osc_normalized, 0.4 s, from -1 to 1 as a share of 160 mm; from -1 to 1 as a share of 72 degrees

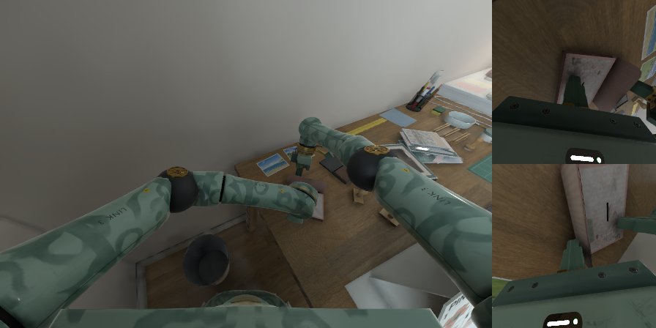R 542 -211 24, -42 12 -90, -86 25 44, 0. L 425 -181 27, 37 -23 -90, 87 -25 42, 0. Base. Head 0 50. Camera 155 0 588, 64 0 -77, 0 -100 0

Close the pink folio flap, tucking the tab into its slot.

[-0.076, 0.017, 0.052, 0.000, 0.003, -0.001, 1.00, 0.000, 0.000, 0.000, 0.000, 0.000, 0.000, 1.00, 0.000, 0.000, 0.000, 0.000, 0.000]
